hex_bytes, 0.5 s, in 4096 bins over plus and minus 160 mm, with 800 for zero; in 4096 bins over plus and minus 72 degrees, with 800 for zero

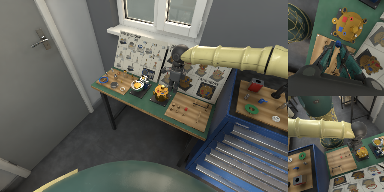R 175 583 590, 0 100 -1, 41 1 91, 17. Camera 1471, 0 74 67, 100 0 0

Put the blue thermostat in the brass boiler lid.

9478CE9148057FC71AE97
